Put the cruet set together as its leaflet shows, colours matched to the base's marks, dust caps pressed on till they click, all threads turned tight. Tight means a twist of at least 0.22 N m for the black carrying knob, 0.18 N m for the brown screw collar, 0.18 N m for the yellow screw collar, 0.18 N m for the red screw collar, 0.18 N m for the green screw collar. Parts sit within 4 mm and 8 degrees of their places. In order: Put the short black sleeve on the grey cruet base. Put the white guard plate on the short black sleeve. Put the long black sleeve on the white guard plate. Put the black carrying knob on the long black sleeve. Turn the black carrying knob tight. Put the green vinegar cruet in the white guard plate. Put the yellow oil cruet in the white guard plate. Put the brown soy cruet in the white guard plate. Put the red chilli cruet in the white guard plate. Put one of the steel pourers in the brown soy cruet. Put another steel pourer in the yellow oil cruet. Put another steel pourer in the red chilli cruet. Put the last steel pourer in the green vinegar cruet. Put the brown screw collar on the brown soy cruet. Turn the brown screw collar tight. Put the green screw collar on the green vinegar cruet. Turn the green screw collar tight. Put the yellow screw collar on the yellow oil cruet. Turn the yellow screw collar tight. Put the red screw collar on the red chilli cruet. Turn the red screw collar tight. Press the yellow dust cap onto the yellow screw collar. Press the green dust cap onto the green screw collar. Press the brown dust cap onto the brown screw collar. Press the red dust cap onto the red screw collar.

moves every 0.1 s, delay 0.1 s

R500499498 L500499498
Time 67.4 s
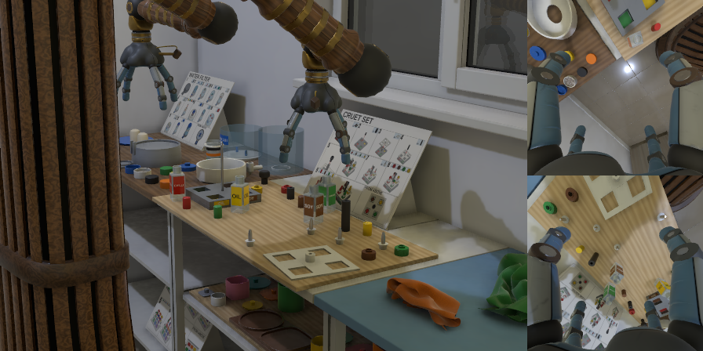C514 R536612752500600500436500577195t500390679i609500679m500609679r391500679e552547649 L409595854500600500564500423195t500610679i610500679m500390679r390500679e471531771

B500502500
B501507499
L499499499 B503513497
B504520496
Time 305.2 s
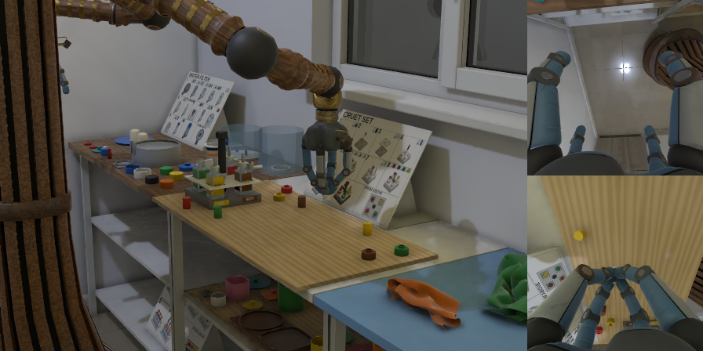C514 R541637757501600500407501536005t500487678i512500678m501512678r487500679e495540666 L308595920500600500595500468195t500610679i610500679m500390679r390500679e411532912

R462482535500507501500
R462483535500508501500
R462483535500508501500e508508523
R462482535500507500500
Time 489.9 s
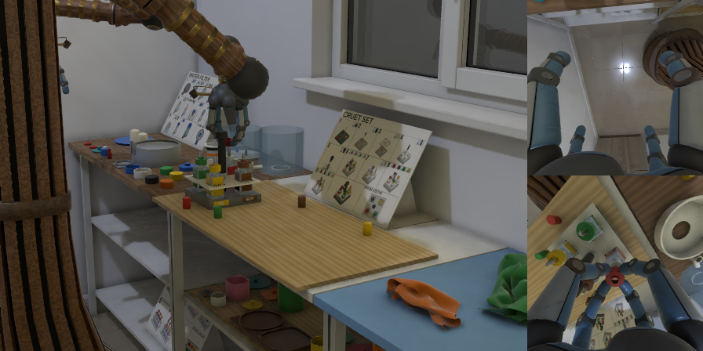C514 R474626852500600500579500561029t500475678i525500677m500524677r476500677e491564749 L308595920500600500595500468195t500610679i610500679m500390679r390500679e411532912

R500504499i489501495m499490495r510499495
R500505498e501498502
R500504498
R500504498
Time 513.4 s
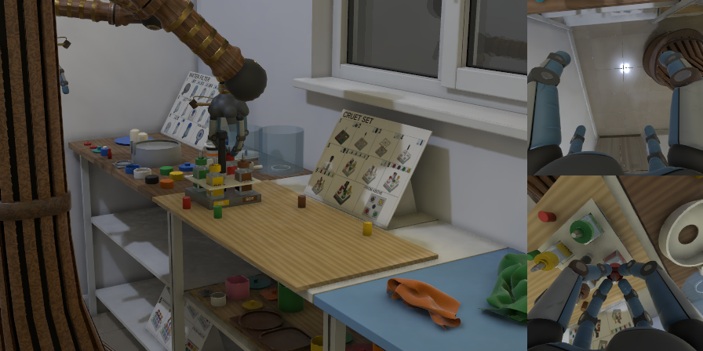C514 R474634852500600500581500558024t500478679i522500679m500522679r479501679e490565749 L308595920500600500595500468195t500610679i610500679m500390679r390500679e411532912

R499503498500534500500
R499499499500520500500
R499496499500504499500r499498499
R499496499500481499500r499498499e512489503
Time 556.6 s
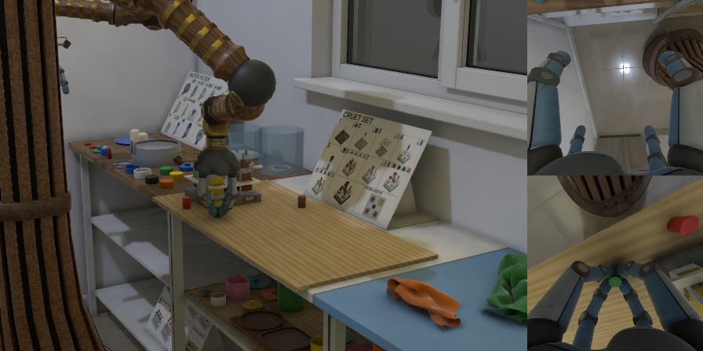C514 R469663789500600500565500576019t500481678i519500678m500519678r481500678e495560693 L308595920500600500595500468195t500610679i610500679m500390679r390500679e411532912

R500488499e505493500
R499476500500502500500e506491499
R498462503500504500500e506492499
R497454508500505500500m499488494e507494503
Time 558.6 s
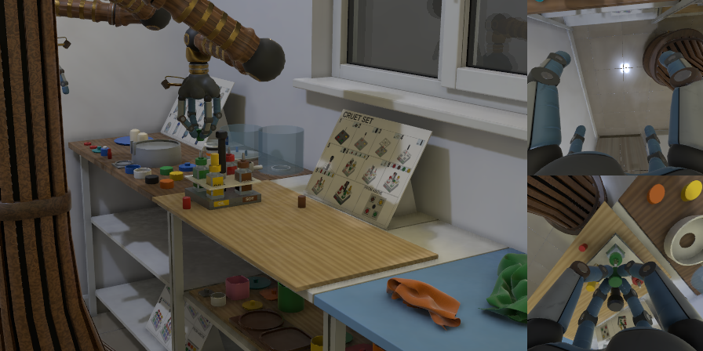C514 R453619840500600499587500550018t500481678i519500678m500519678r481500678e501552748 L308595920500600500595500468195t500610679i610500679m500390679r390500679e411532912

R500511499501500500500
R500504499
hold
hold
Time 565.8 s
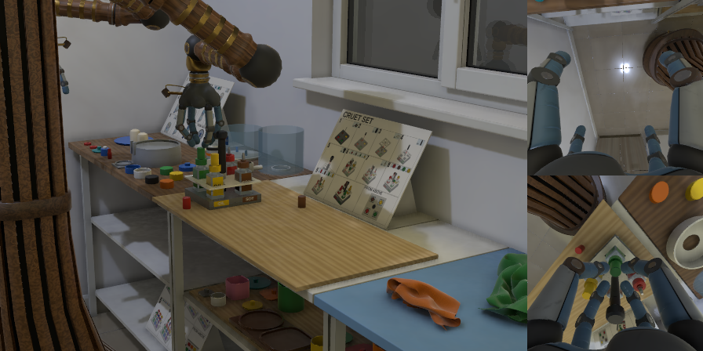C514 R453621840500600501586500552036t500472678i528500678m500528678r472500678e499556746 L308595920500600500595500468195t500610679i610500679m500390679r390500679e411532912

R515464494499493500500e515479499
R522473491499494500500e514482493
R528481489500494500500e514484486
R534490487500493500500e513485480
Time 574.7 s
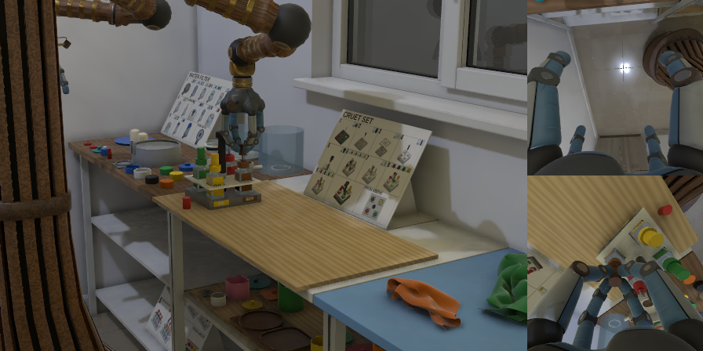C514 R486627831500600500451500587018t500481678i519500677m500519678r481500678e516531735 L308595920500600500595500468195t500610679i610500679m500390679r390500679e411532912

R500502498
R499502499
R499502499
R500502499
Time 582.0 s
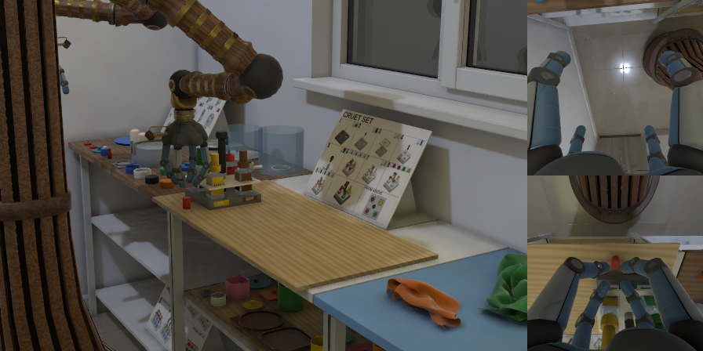C514 R444647811500600500526500597036t500472679i528500679m500528679r472500678e499560724 L308595920500600500595500468195t500610679i610500679m500390679r390500679e411532912

hold
R500499499
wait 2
R499502499501500498500t500501500i499500500m500499500r501500501
R499505499503500496500t500503499i496500499m500496499r503500499
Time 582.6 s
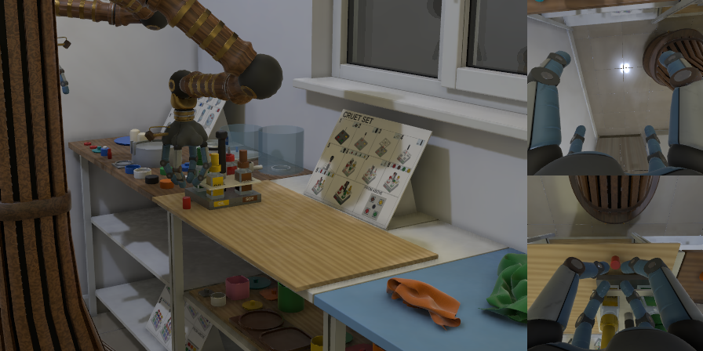C514 R444647811500600500526500596036t500472679i528500679m500528679r472500678e499560724 L308595920500600500595500468195t500610679i610500679m500390679r390500679e411532912

R498510498505500492500t500501500i499500500m500499500r501500500
R497515497506500489500
R496520497506500490500
R498524498505500492500
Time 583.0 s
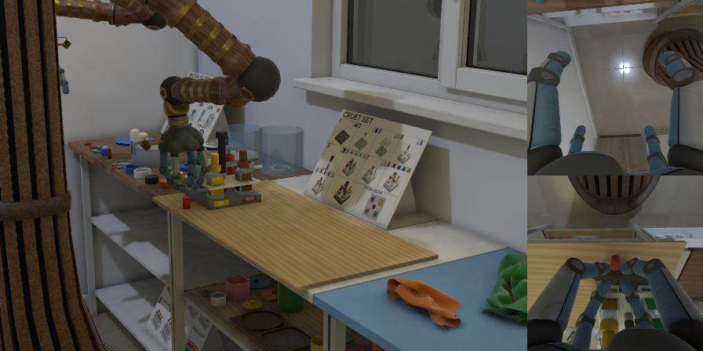C514 R444652811511599506526491596033t500473679i526500678m500526679r473500678e498562725 L308595920500600500595500468195t500610679i610500679m500390679r390500679e411532912

R500523499
R499518499
R500510498
R500504498
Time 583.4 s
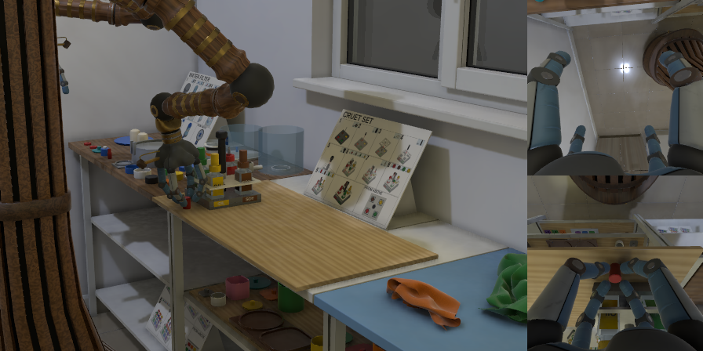C514 R444661811518598510525485596034t500473679i527500679m500526679r473500678e494566725 L308595920500600500595500468195t500610679i610500679m500390679r390500679e411532912

hold
hold
hold
Rt500505500i496500500m500495500r504500500
hold
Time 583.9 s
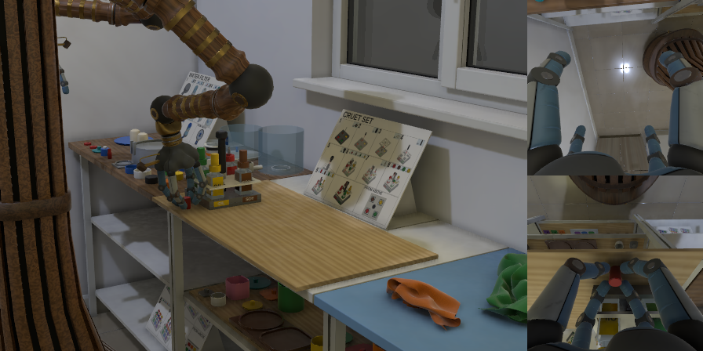C514 R444663811518598510525485596034t500473679i527500679m500526679r473500678e494566725 L308595920500600500595500468195t500610679i610500679m500390679r390500679e411532912

Rt500505500i495500500r504500500
Rt500504500i495500500m500496500r504500500
Rt500501499i498500499m500498499r501500499
Rt500505498i494500497m500493497r506500497
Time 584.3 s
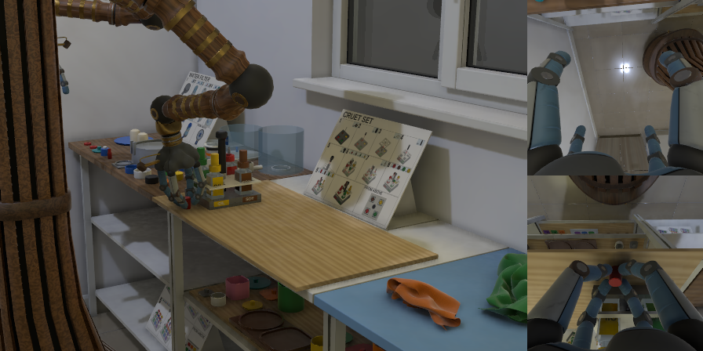C514 R444663811518598510525485596023t500479679i522500679m500521679r478500679e494566725 L308595920500600500595500468195t500610679i610500679m500390679r390500679e411532912

Rt500507496i490500494m500489494r509500495
Rt500508496r509500496
Rt500505497i493500496m501492496r506500497
Ri494500497
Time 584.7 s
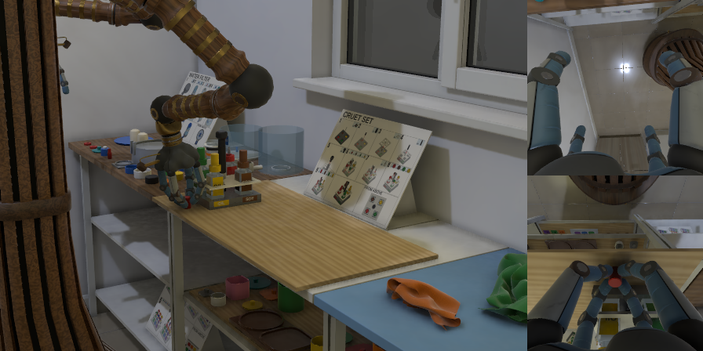C514 R444663811518598510525485596020t500480678i520500678m499519678r480500677e494566725 L308595920500600500595500468195t500610679i610500679m500390679r390500679e411532912

hold
hold
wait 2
R498498499
R497496499
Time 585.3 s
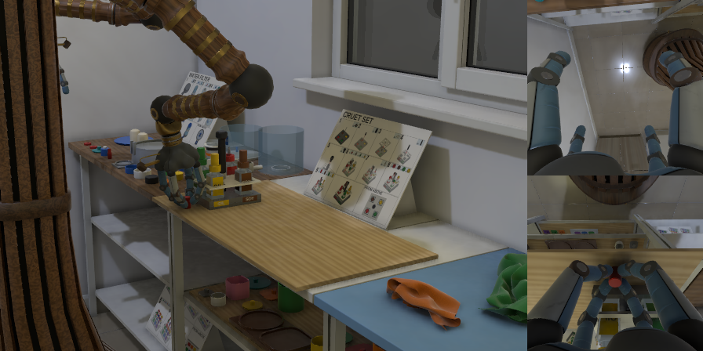C514 R444663811518598510525485596020t500480678i520500678m500519678r481500677e494566725 L308595920500600500595500468195t500610679i610500679m500390679r390500679e411532912

R493496498e500500505
R488498497
R488501497
R492503497
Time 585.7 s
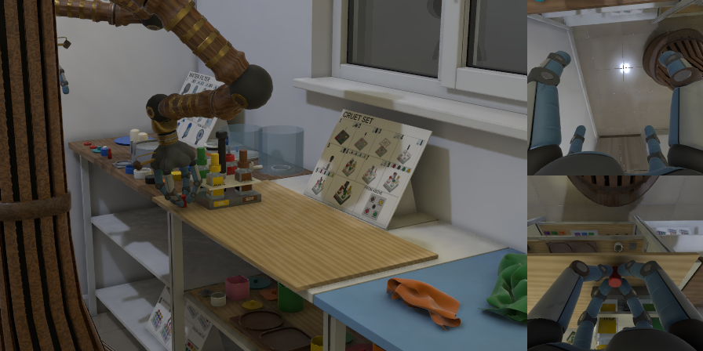C514 R440662810518598510525485596020t500480678i520500678m500519678r481500677e493566726 L308595920500600500595500468195t500610679i610500679m500390679r390500679e411532912

R496503498
hold
R500501499
R500500499
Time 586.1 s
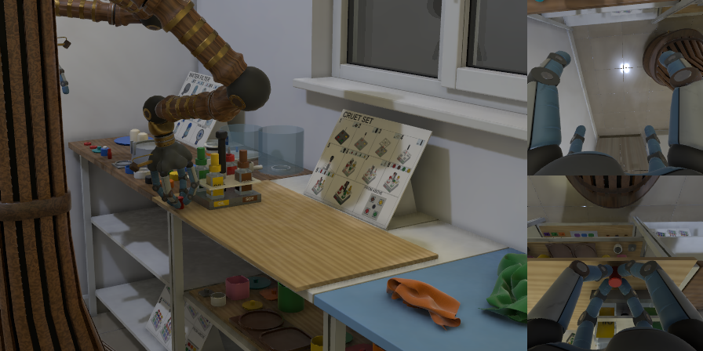C514 R439663810518598510525485596020t500480678i520500678m500519678r481500677e492568727 L308595920500600500595500468195t500610679i610500679m500390679r390500679e411532912

hold
hold
Rt500504498i495500498m500495498r504499498
Rt500501499i498500499m500498499r501500499
Rt500499500i501500500m500501500r499500500
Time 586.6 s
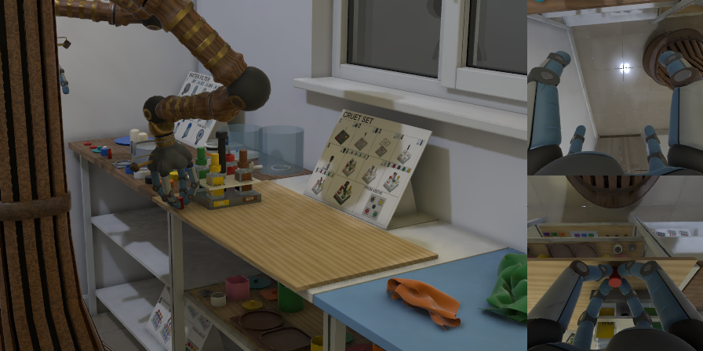C514 R439663810518598510525485596020t500480678i520500678m500520678r481500677e492568727 L308595920500600500595500468195t500610679i610500679m500390679r390500679e411532912

Rt500499500i501500500m500501500r499500500
Rt500498500i502500500m500502500r498500500
Rt500498500i503500500m500502500r498500500
Rt500495500i505500500m500505500r495500500
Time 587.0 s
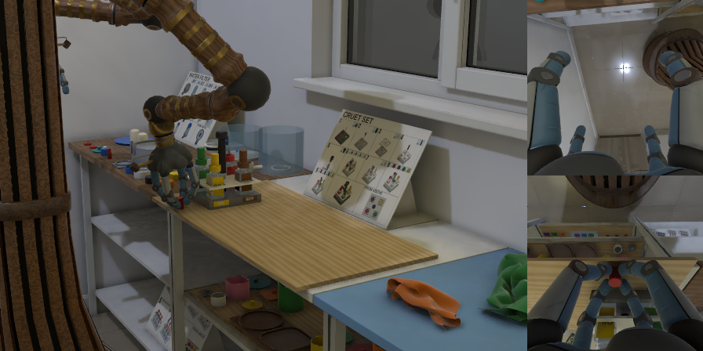C514 R439663810518598510525485596024t500478678i522500678m500521678r479500677e492568727 L308595920500600500595500468195t500610679i610500679m500390679r390500679e411532912

Rt500495500m500506500r495500501
hold
Ri502500501m500503501r497500502
Rr498500501
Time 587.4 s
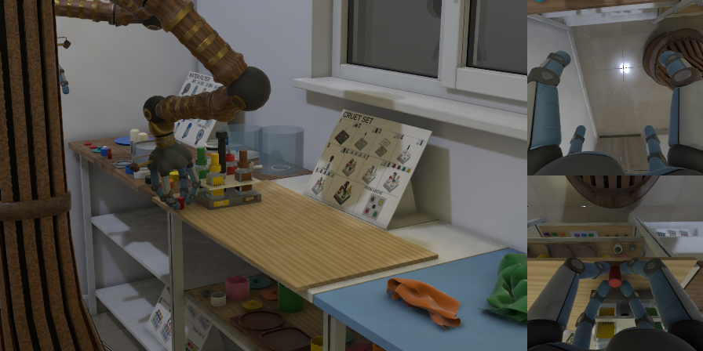C514 R439663810518598510525485596034t500473678i526500678m500527678r474500678e492568727 L308595920500600500595500468195t500610679i610500679m500390679r390500679e411532912

Rt500499501
hold
R500500499499500502500
R501500499497500505500
R502499499495500508500
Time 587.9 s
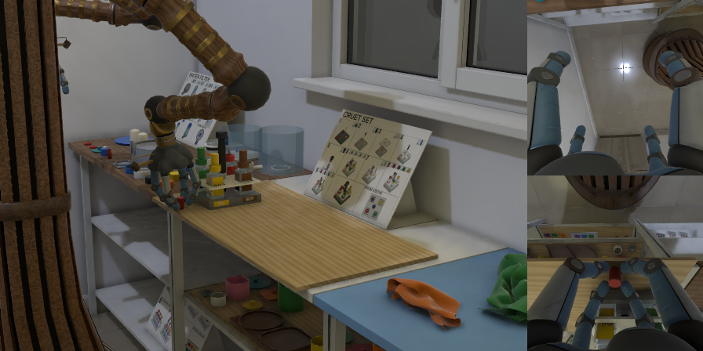C514 R439663810516598509525487596037t500472679i528500679m500528679r472500679e492568727 L308595920500600500595500468195t500610679i610500679m500390679r390500679e411532912

R502498500494500510500
R501499500495500509500
R500499500497500507500
R500499499498500504500
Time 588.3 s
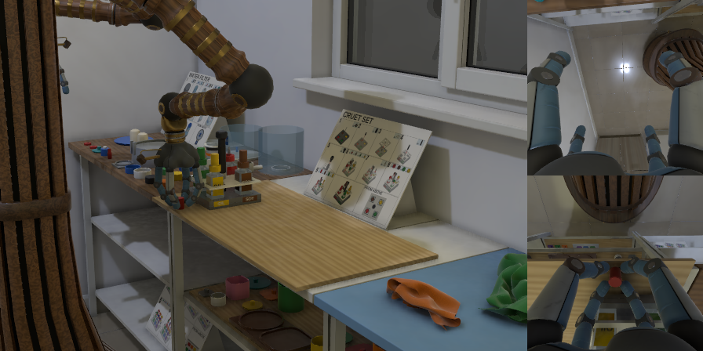C514 R439663810503600501526498597037t500472679i528500679m500528679r472500679e494566726 L308595920500600500595500468195t500610679i610500679m500390679r390500679e411532912

hold
hold
Rt500504500i497500500m500497500r502500500
Rt500506500i495500500m500495500r505500500
Rt500506500i495500500m500494500
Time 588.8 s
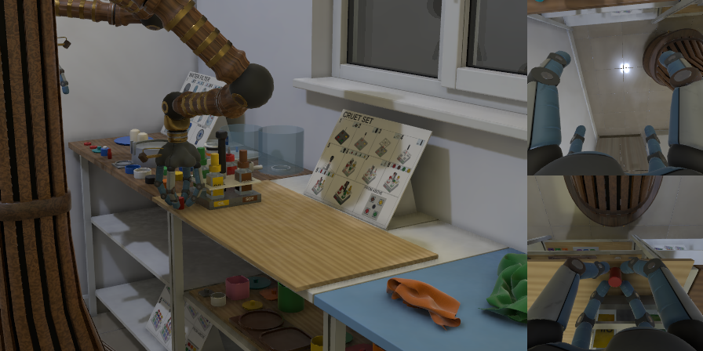C514 R439663810501600500526500597034t500474679i527500679m500527679r473500679e494566726 L308595920500600500595500468195t500610679i610500679m500390679r390500679e411532912

Rt500506500i495500500m500494500r505500500
Ri495500500m500495500r505500500
Rt500504498i495500498m500495498r504500498
Rt500506496i491500495m500491495r508500496
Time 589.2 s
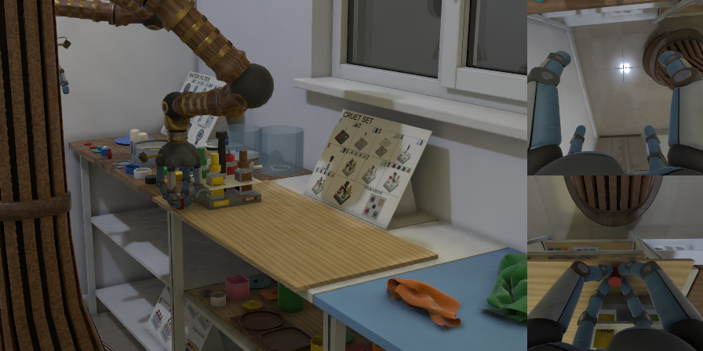C514 R439663810501600500526500597022t500480680i521500679m500521680r479500679e494566726 L308595920500600500595500468195t500610679i610500679m500390679r390500679e411532912

Rt500507496i490500495m500489494r509500495
Ri491500495r509500495
Rt500508496i490500495m501488494r511500495
hold
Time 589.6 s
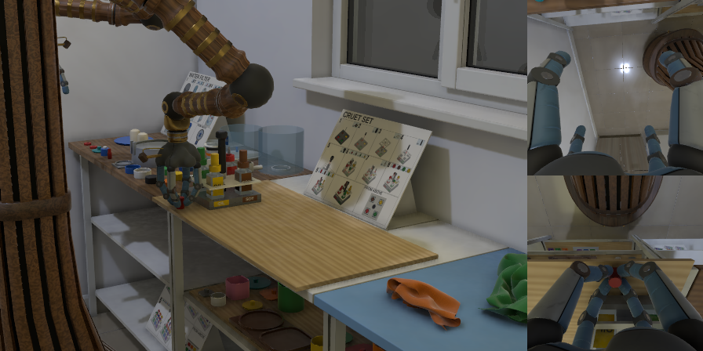C514 R439663810501600500526500597019t500481678i519500678m499520678r480500678e494566726 L308595920500600500595500468195t500610679i610500679m500390679r390500679e411532912

Rr511500495
R500498499m500488493
R500491499500501501500
R500482498500503501500
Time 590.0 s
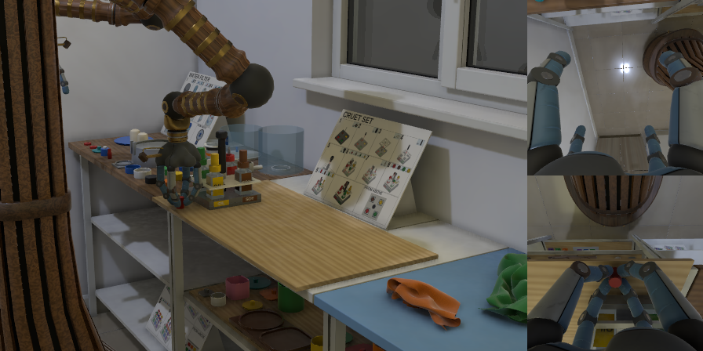C514 R439662810500600500526500596019t500481678i519499678m500520678r480500678e494566726 L308595920500600500595500468195t500610679i610500679m500390679r390500679e411532912

R500468498500506500500e506494498
R500455500500510499500e506493498
R502450503500512500500e504495499
R505449506500512500500
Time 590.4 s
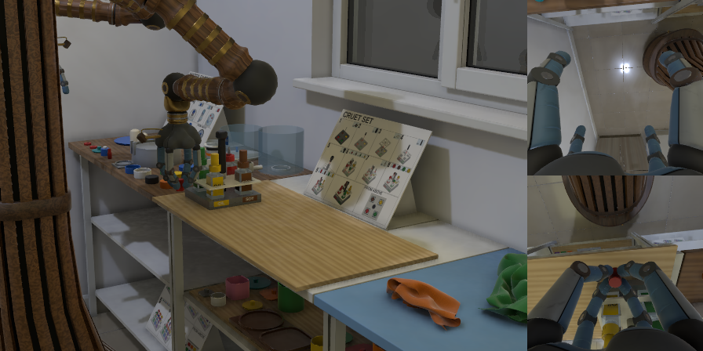C514 R440646810500600500537500593019t500481678i519499678m500520678r480500678e496563724 L308595920500600500595500468195t500610679i610500679m500390679r390500679e411532912

R509450511500512500500
R513453516499512500500
R518457521499512500500e503495519
R521462525500512500500e513482525
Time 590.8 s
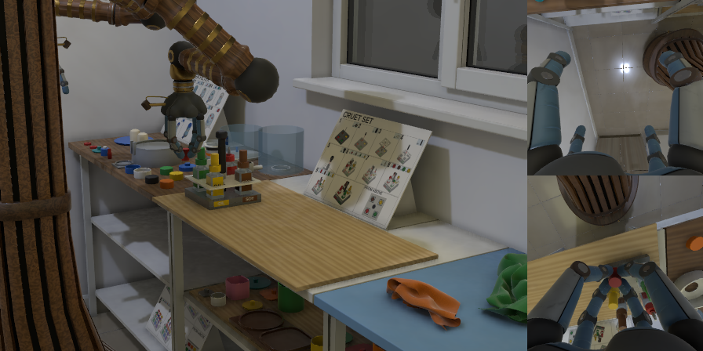C514 R444627815500600500552500586019t500481678i519500678m500520678r480500678e497562726 L308595920500600500595500468195t500610679i610500679m500390679r390500679e411532912

R524467530500512500500e519473529
R527470533500512499500e513478529
R529474535500512500500e513475528
R530479535501512500500e515469528
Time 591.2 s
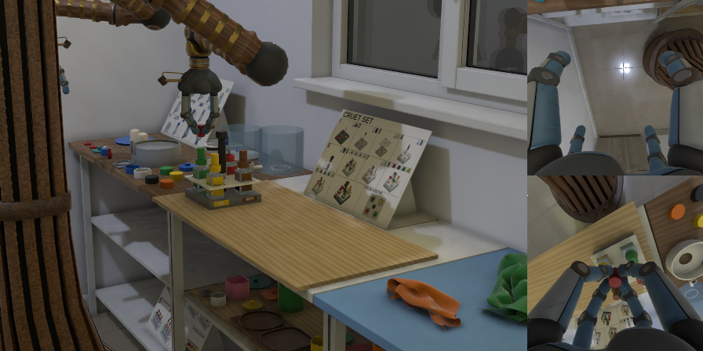C514 R454612828500600500566500575019t500481678i519500678m499520678r480500678e503554737 L308595920500600500595500468195t500610679i610500679m500390679r390500679e411532912

R530485535501511499500e509477525
R528492533501511500500e501489522
R523503527501510500500e497497517
R519514521501508499500e495502512
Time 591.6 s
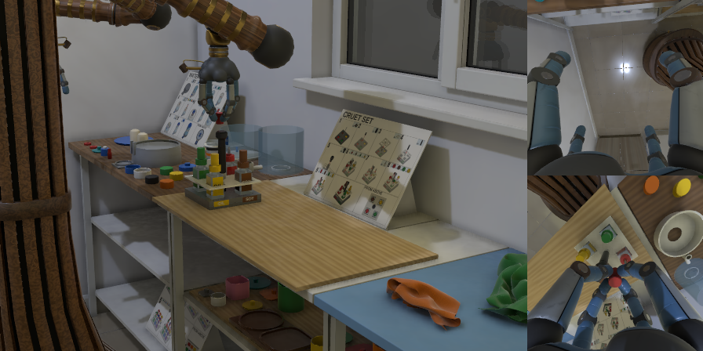C514 R469606846500600499580501560019t500481678i519500678m499520678r480500678e507544749 L308595920500600500595500468195t500610679i610500679m500390679r390500679e411532912

R513525514501508499500t500508496m501488494r511501494e492509507
R507532507501508500500e491514502
R502532502501505500500e491514499
R501527499501502499500e493511498
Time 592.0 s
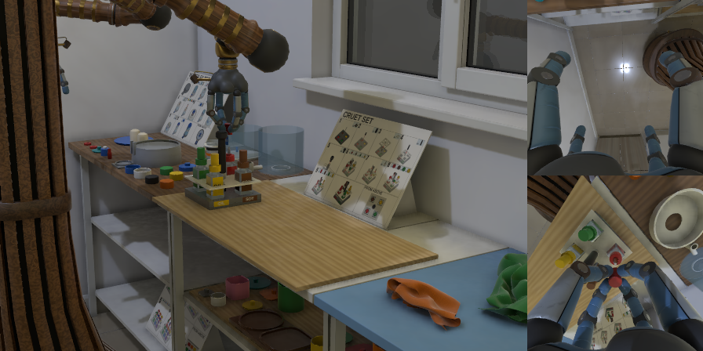C514 R474617852499600499587501550019t500481678i519499678m500520678r481500678e504547752 L308595920500600500595500468195t500610679i610500679m500390679r390500679e411532912

R500516498
R499507498
hold
R499500498501500500500
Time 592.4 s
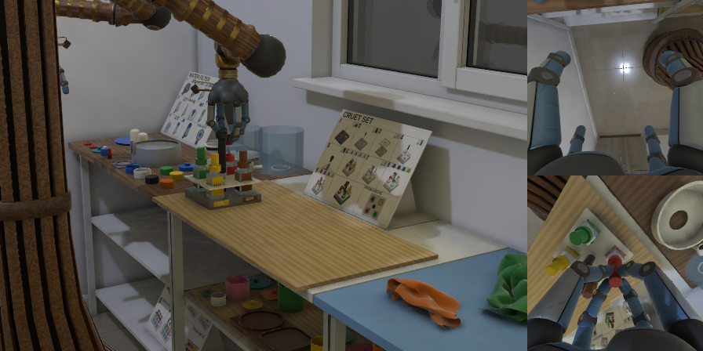C514 R474624852500600499587500549019t500481678i519499678m500520678r481500678e502550752 L308595920500600500595500468195t500610679i610500679m500390679r390500679e411532912

hold
hold
hold
R500500499
hold
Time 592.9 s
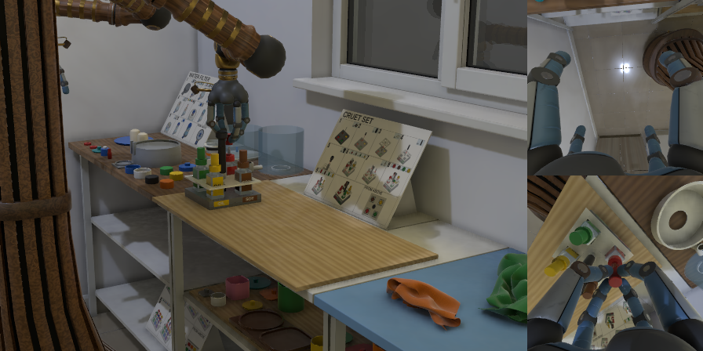C514 R474624852500600500587500549019t500481678i519499678m500520678r481500678e502551751 L308595920500600500595500468195t500610679i610500679m500390679r390500679e411532912

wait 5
R499500498
R499502498
R499504498
R499504498
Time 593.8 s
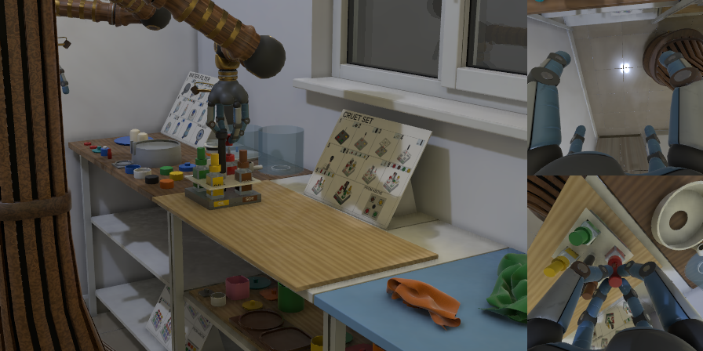C514 R474624852500600500587500549019t500481678i519499678m500520678r481500678e501551751 L308595920500600500595500468195t500610679i610500679m500390679r390500679e411532912

R499504498
R499504498
R499503498
R499502499
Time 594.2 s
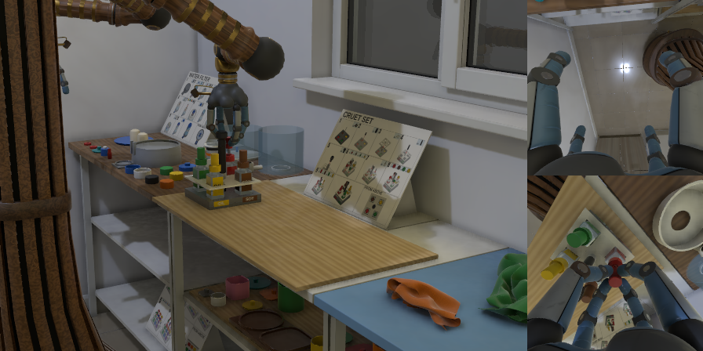C514 R474626852500600500587500549019t500481678i519499678m500520678r481500678e501552751 L308595920500600500595500468195t500610679i610500679m500390679r390500679e411532912

R499502499
R499502498
R500502498
R500502499
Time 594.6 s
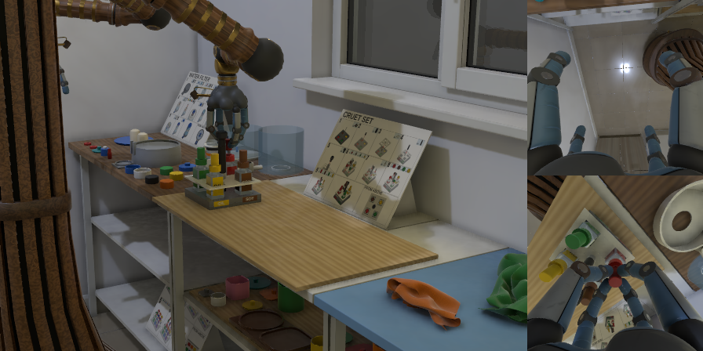C514 R474628852500600500587500549019t500481678i519499678m500520678r481500678e500553751 L308595920500600500595500468195t500610679i610500679m500390679r390500679e411532912

R500502499
R499502498
R499502498
R500503499
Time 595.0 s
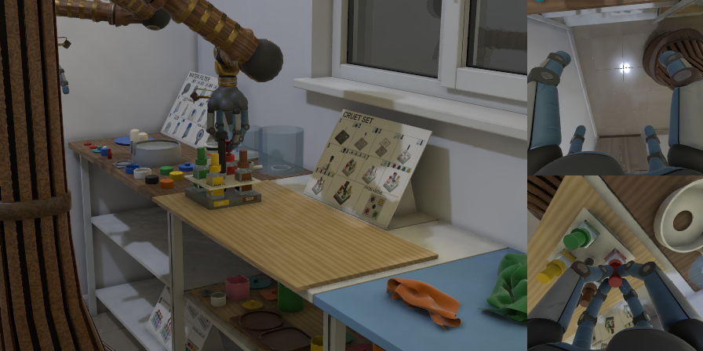C514 R474629852500600500587500549019t500481678i519499678m500520678r481500678e500553751 L308595920500600500595500468195t500610679i610500679m500390679r390500679e411532912

R500503499
R499503499
R499503498
R500502498
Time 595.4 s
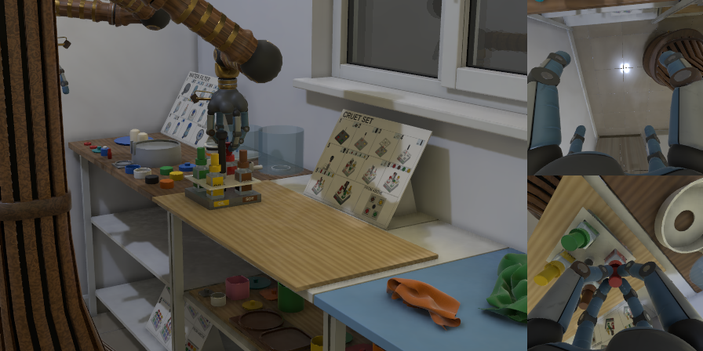C514 R474631852500600500587500549019t500481678i519499678m500520678r481500678e499554751 L308595920500600500595500468195t500610679i610500679m500390679r390500679e411532912

R500502499
R499502499
hold
hold
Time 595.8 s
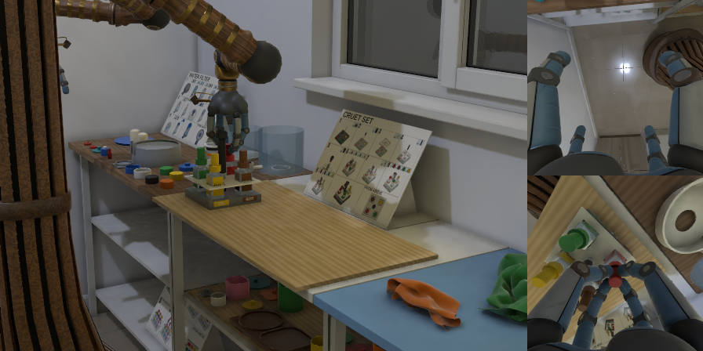C514 R474632852500600500587500549019t500481678i519499678m500520678r481500678e499554751 L308595920500600500595500468195t500610679i610500679m500390679r390500679e411532912

R499502498t500513492i483500490m499481489r518501490
R499503498t500518489i476500485m499474484r525501485
R500503498t500518489i475500485r525501484
R500504498m500473483
R499505498
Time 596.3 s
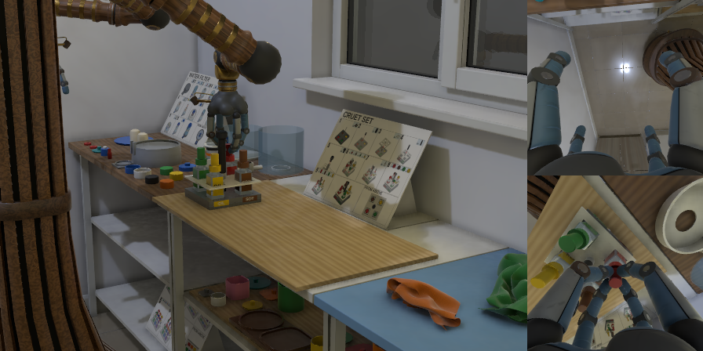C514 R474632852500600500587500549018t500482677i518500677m500519678r481500677e499554751 L308595920500600500595500468195t500610679i610500679m500390679r390500679e411532912

R499506498
Re500499503
hold
hold
